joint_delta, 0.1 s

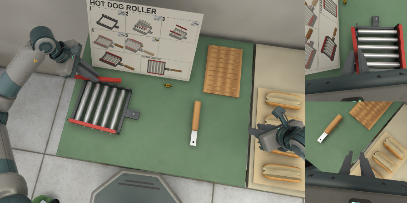R joints 97 92 -91 136 -91 75 15, 432 -415 999, 30 17 -94, 50 -87 0, 24. L joints 51 40 -38 104 -93 99 -37, 580 192 938, -5 -46 -89, -100 -2 7, 12. Torso joints 702. Base. Camera 208 -88 1911, 29 4 -96, 13 -99 -1

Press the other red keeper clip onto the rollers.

R500501500500500500500500 L521467459486499507445488 B500500500
